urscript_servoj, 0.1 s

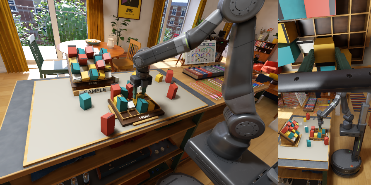R joints -42 34 89 0 57 42, 455 270 113, 0 0 -100, 1 -100 0, 43. Torso joints 488. Base. Camera -74 625 515, 71 -48 -51, -48 -87 14
servoj([-0.7373, 0.5861, 1.5562, -0.0058, 0.9994, 0.7325])
rq_move(154)
set_torso([0.488])
set_base([0.000, 0.000, 0.0000])

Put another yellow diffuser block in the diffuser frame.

servoj([-0.7370, 0.6054, 1.5698, -0.0042, 0.9660, 0.7316])
rq_move(179)
set_base([0.000, 0.000, 0.0001])
